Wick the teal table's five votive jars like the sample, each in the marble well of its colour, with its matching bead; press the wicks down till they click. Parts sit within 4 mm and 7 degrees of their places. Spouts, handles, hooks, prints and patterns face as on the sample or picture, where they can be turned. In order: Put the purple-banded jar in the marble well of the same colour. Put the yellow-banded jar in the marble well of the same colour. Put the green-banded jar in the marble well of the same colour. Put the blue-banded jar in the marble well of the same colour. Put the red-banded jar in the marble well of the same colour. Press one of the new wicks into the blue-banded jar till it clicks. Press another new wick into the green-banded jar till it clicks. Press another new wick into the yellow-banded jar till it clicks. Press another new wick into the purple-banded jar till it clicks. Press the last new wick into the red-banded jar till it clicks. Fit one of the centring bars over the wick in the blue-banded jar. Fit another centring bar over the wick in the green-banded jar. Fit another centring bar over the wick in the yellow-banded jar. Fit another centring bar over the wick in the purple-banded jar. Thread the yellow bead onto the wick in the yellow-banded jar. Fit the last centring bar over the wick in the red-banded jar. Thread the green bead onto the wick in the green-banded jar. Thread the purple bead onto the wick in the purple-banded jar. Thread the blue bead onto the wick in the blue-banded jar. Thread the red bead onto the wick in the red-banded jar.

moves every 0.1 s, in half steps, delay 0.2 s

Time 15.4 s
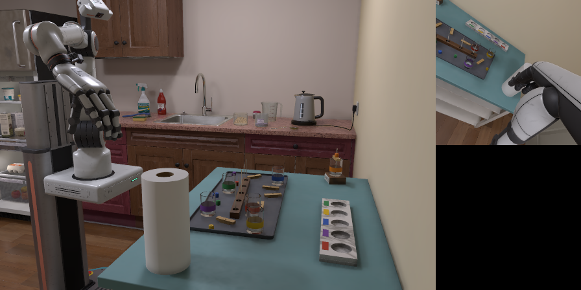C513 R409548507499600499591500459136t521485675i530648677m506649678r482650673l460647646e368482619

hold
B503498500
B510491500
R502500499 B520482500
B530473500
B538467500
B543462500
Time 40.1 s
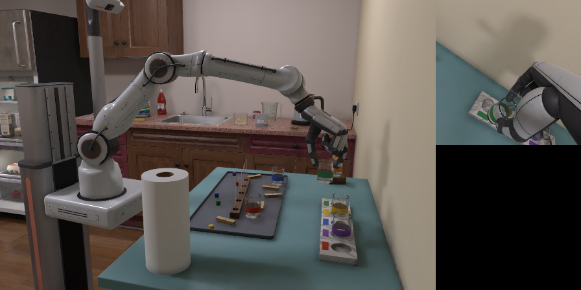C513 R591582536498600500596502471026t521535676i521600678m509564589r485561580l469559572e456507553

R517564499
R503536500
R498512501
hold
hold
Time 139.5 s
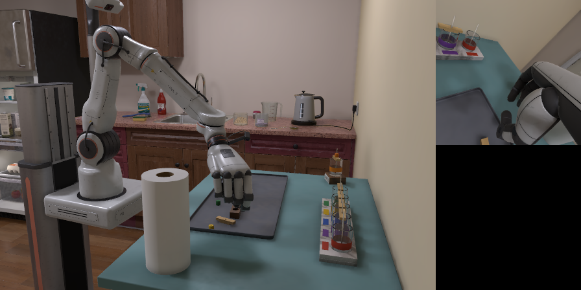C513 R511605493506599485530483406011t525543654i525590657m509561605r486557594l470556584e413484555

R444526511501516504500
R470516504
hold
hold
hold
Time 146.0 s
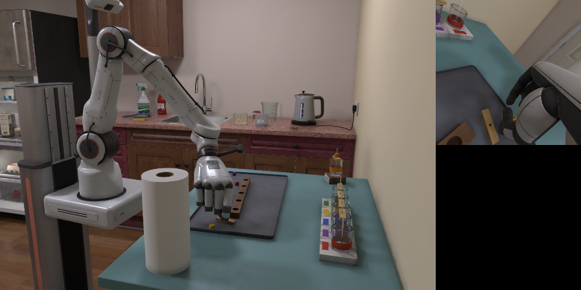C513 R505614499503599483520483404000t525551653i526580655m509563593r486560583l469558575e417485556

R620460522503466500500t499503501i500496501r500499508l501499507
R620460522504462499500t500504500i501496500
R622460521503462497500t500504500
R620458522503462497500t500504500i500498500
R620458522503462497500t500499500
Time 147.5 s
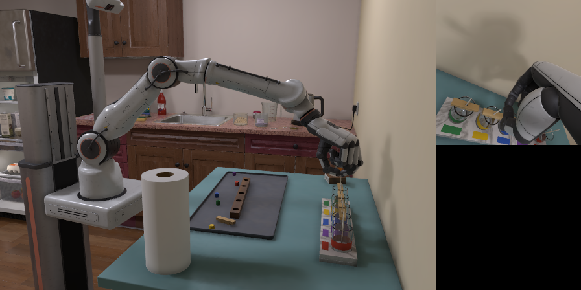C513 R595587516508599494587490451000t524556654i527574657m509562597r486558586l469557578e457508550

hold
R472504492500498500500t500501499i500499499
R443510485t500498499i500503499m500500502r500500502l501500501
R411518478501496502500t500491501i499511500m500500503r500498504l500500502
R391522476503492503500t500487502i498515500m500500503r500499507l500500504
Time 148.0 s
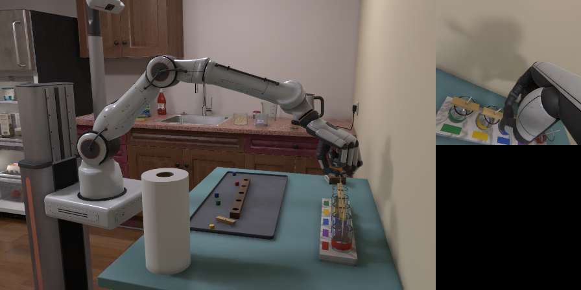C513 R590588515509599494587489452000t524556654i527575656m509562598r486558587l470557578e453505550

R383526476503492503500t500490500i498513500m500500503l500500502
R383526476503492503500m499500503l500500502
R382528474502490506500t500499499i500502500m499500503l500499502
R379528474504490507500m500500503
R379528474504490507500l501499501
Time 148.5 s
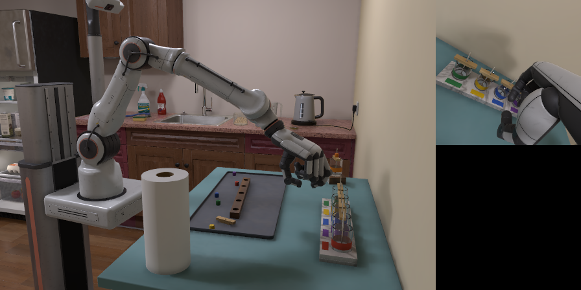C513 R563595509509600495590490458012t524543654i525591656m509562602r486557593l469557582e436493549

R383526476502490506500m500500502l501499501
R387526475502490506500
R389526476502490506500
R391524476502490506500
R391524476502492506500
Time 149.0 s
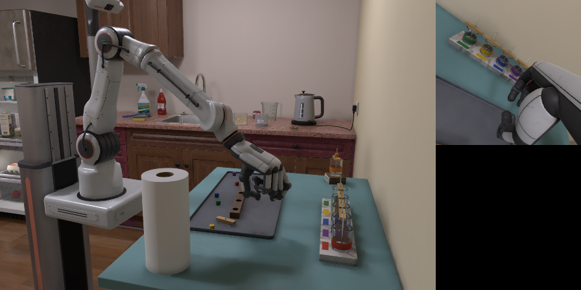C513 R531602502505600497594494466012t524543654i525591656m509562605r486557594l470555584e418486550

R387526475502492506500
R386528476502492506500
R402528480502492506500
R427528485
R458520491501496504500
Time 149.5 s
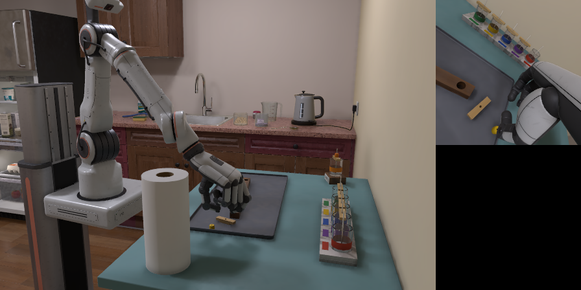C513 R501609496502600498596498472012t524543654i525591656m509562605r486557594l470555584e404483553

hold
R499502498
hold
hold
R502512506500502500500
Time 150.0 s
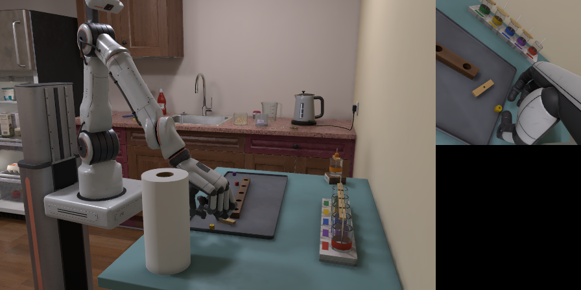C513 R493613494500600499597500474012t524543654i525591656m509562605r486557594l470555584e402482553

R506530510500504500500
R505540509
R501538504
R498524501t500504500i500496500
R498510501
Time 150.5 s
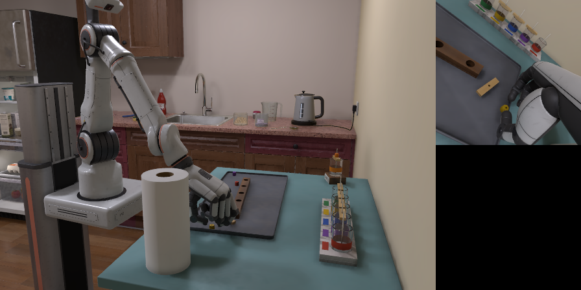C513 R494619496499600499596501473012t524543654i525591656m509562605r486557594l470555584e405483551

Rt500504500i500496500
Ri501496500
Rt500502500i501496500
Rt500502500i500496500
Rt500503500i500496500
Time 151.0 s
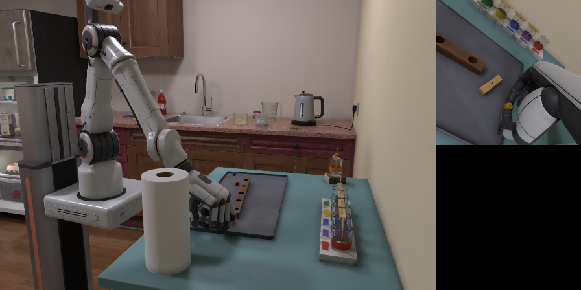C513 R494622496499600499596501473004t524548654i526586657m509562605r486557594l470555584e407483549

Rt500499500i500500499
Rt500501499i500498498m500500499r500500499l500501499
R500498500t500503498i500496497m500499495r500500496l501501496
R510486502
R528470505i501496499m500500495r500500496l501501496
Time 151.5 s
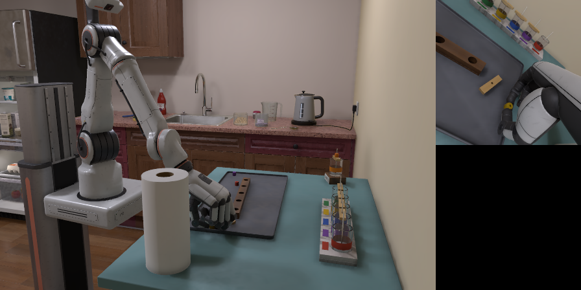C513 R494622496499600499596500473003t524549654i526583656m509562605r486557593l470556583e407483549

R560460512t501504499m500500495r500500496l501501497
R592458519r500500496l501501497
R610460522t501505499i500496499m500500496r500501496l500501497
R619458523t501505498m500500496r499501496l500500497
R623458525i501495498m500500496r499501496l500501497
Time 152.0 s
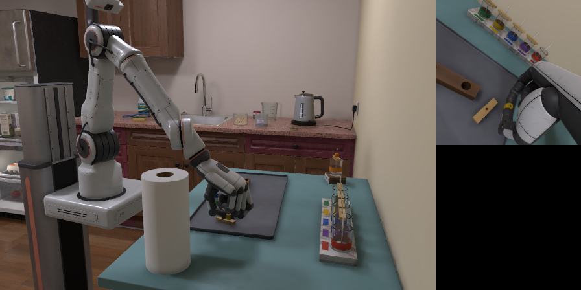C513 R513612500499600499596500473001t524550654i526582656m509561596r486557586l470558577e412484549

R623458525t501506498i501494497m500501496r499501496l500501497
R623458525
R620458525m500502498r500502498l500501498
R617460524
R620460525
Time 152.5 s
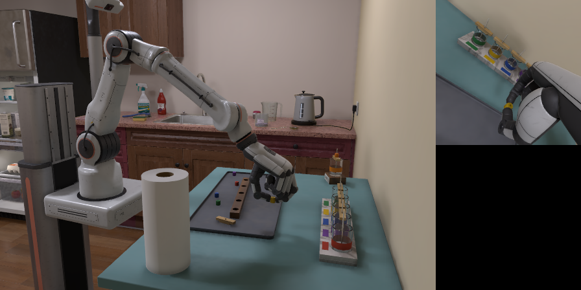C513 R544603506499600499596501473001t524550654i526582656m509562591r486558581l469559573e425488547

R621460523m500501499r499502499
R621458523
R614460524
R609464521
R589476516
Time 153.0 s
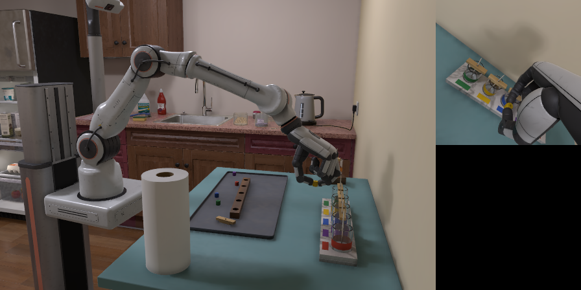C513 R577592512499600499596501473002t524550654i526582656m509564589r485561579l469560572e445499545

R566490513
R538498508
hold
hold
R496496498
